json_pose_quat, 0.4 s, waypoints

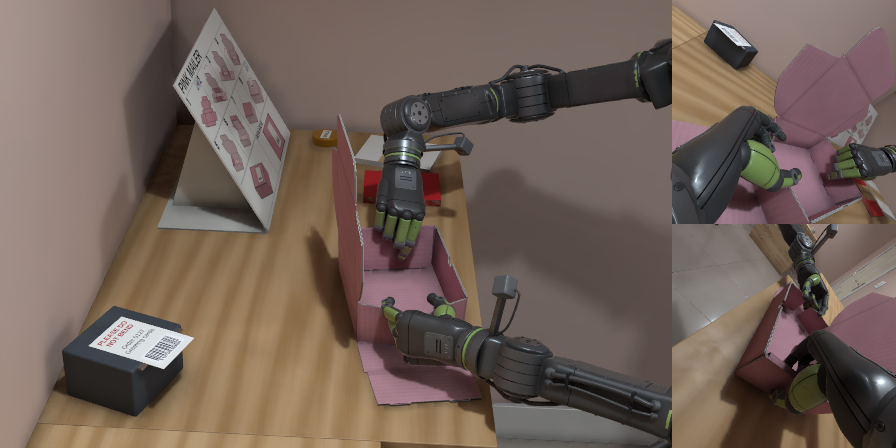R 526 -115 32, 16 13 -98, -2 99 13, 14, tips 15 22 125, 17 52 121, 6 49 65, -10 43 54, -22 42 51. L 536 88 71, 5 -98 -17, -100 -6 2, 29, tips 15 -16 125, 15 -77 125, 6 -43 74, -10 -41 66, -22 -39 59. Base. Camera 748 1318 872, -7 -87 -48, -100 7 3
{"right": {"position": [0.526, -0.115, 0.032], "rotation": [0.082, -0.002, 0.994, 0.066], "gripper": 0.014, "thumb": [0.015, 0.022, 0.125], "index": [0.017, 0.052, 0.121], "middle": [0.006, 0.049, 0.065], "ring": [-0.010, 0.043, 0.054], "little": [-0.022, 0.042, 0.051]}, "left": {"position": [0.536, 0.088, 0.071], "rotation": [0.448, 0.562, -0.521, 0.461], "gripper": 0.029, "thumb": [0.015, -0.016, 0.125], "index": [0.015, -0.077, 0.125], "middle": [0.006, -0.043, 0.074], "ring": [-0.010, -0.041, 0.066], "little": [-0.022, -0.039, 0.059]}, "base": [0.000, 0.000, 0.000]}

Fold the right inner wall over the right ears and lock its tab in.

{"right": {"position": [0.524, -0.116, 0.023], "rotation": [0.073, -0.002, 0.997, 0.038], "gripper": 0.000, "thumb": [0.019, 0.057, 0.113], "index": [0.020, 0.038, 0.114], "middle": [0.006, 0.047, 0.066], "ring": [-0.011, 0.043, 0.056], "little": [-0.021, 0.042, 0.051]}, "left": {"position": [0.538, 0.088, 0.067], "rotation": [0.450, 0.564, -0.518, 0.458], "thumb": [0.014, -0.016, 0.124], "index": [0.014, -0.077, 0.125], "middle": [0.006, -0.043, 0.075], "ring": [-0.010, -0.041, 0.065], "little": [-0.021, -0.039, 0.060]}}
